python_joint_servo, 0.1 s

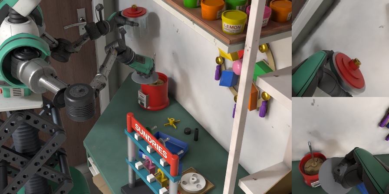R joints 84 65 -78 128 51 -68 95, 496 -144 234, 15 39 -91, 94 -33 1, 9, tips 15 30 124, 15 63 126, 6 45 63, -10 43 56, -22 42 50. L joints 36 16 -44 126 -48 -100 136, 527 132 356, 99 -10 -11, -10 -99 0, 96, tips 14 14 122, 20 -111 120, 3 -110 125, -13 -109 121, -29 -103 103. Torso joints 280. Base. Camera 72 -1568 1147, 24 79 -57, 96 -29 0
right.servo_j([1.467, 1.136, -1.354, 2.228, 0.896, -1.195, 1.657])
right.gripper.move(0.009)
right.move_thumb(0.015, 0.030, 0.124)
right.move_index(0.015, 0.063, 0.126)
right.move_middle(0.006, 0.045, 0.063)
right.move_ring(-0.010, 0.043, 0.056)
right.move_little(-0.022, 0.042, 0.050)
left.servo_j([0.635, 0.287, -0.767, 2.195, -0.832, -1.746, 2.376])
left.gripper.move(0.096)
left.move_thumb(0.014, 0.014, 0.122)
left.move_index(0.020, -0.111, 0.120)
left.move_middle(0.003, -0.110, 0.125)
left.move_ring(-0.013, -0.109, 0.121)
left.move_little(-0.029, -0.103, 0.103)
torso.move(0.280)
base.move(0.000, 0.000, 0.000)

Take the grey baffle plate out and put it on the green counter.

right.servo_j([1.369, 1.204, -1.428, 2.265, 0.749, -1.105, 1.734])
right.gripper.move(0.000)
right.move_thumb(0.016, 0.045, 0.119)
right.move_index(0.017, 0.048, 0.121)
left.servo_j([0.638, 0.285, -0.768, 2.197, -0.834, -1.749, 2.372])
left.gripper.move(0.095)
left.move_thumb(0.012, -0.011, 0.126)
left.move_index(0.021, -0.105, 0.122)
left.move_middle(0.005, -0.094, 0.126)
left.move_ring(-0.012, -0.101, 0.123)
left.move_little(-0.029, -0.099, 0.105)
